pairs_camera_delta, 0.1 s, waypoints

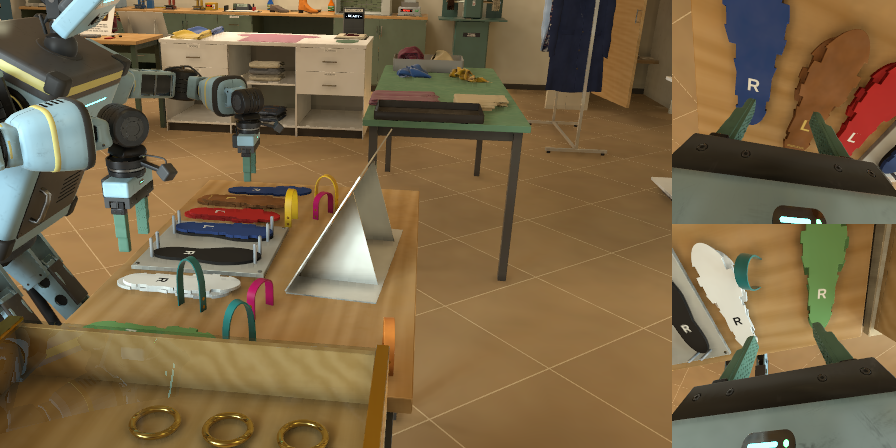R -373 22 1255, -1 93 36, -12 36 -93, 76. L -248 -147 1958, -1 94 35, -4 35 -94, 76. Base. Camera 636, 2 -93 -35

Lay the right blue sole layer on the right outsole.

R: position x=+1 y=+0 z=+0 | L: position x=+9 y=-15 z=+42 rotation rx=+0.3 ry=-0.2 rz=-0.1 | base forward=+1 left=+0 turn_left=+0.0
